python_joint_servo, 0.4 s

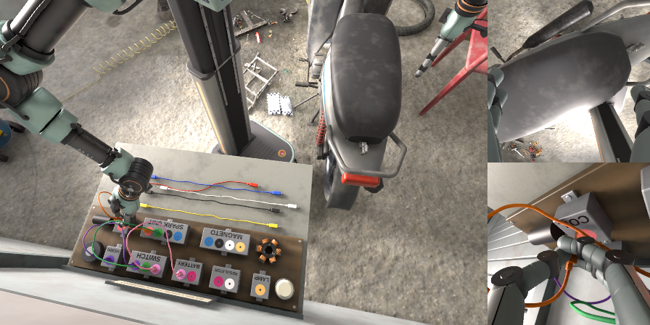R joints -59 55 98 11 -67 34, 39 -625 80, -27 -59 -76, 96 -10 -26, 0, tips 0 -6 143, 12 -3 143, -12 13 147. L joints 19 16 93 16 -112 91, 501 326 221, 0 0 -100, 0 -100 0, 126, tips 0 75 145, 12 -74 147, -12 -74 147. Torso joints 917. Base. Camera 501 -447 844, -32 24 -91, 76 64 -10
right.servo_j([-1.024, 0.958, 1.715, 0.189, -1.171, 0.600])
right.gripper.move(0.000)
right.move_thumb(0.000, -0.006, 0.143)
right.move_index(0.012, -0.003, 0.143)
right.move_middle(-0.012, 0.013, 0.147)
left.servo_j([0.327, 0.272, 1.632, 0.278, -1.957, 1.589])
left.gripper.move(0.126)
left.move_thumb(0.000, 0.075, 0.145)
left.move_index(0.012, -0.074, 0.147)
left.move_middle(-0.012, -0.074, 0.147)
torso.move(0.917)
base.move(0.000, 0.000, 0.000)

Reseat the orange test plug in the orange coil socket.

right.servo_j([-1.004, 0.977, 1.684, 0.219, -1.156, 0.580])
right.move_thumb(0.000, 0.016, 0.129)
right.move_index(0.012, -0.018, 0.134)
right.move_middle(-0.012, -0.009, 0.136)
